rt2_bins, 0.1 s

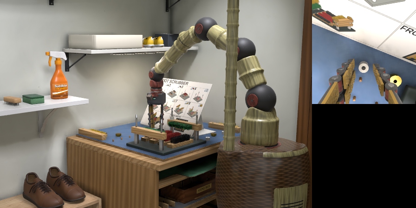R 652 214 46, 0 -1 -100, -74 -67 0, 40. Base. Camera -1406 1107 541, 91 -39 -17, -40 -92 1

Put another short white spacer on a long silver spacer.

0 128 128 126 128 129 128 233 128 128 128
